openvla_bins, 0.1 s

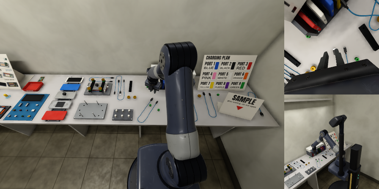R 87 -27 872, 9 48 87, 87 40 -30, 24. Base. Head 0 52. Camera 1541, 0 -61 -79

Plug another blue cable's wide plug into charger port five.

126 132 132 128 129 129 55 128 128 128 128 128
